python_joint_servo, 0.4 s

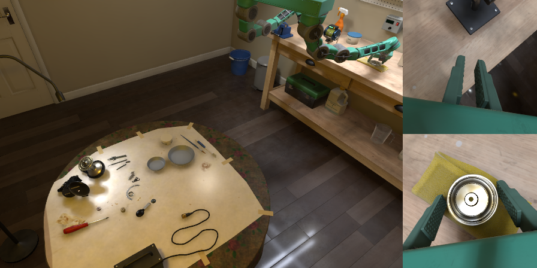R joints 35 34 31 36 62 -98 149, 648 -530 176, 54 27 -80, 45 -89 0, 86. L joints -9 9 70 31 63 -106 162, 614 16 253, 25 -54 -80, -90 -43 0, 18. Torso joints 267. Base. Camera -1632 -903 1133, 54 52 -67, 69 -72 0
right.servo_j([0.607, 0.591, 0.534, 0.622, 1.088, -1.710, 2.603])
right.gripper.move(0.086)
left.servo_j([-0.159, 0.164, 1.213, 0.536, 1.102, -1.844, 2.836])
left.gripper.move(0.018)
torso.move(0.267)
base.move(0.000, 0.000, 0.000)

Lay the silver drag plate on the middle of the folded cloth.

right.servo_j([0.607, 0.591, 0.520, 0.617, 1.081, -1.690, 2.584])
right.gripper.move(0.078)
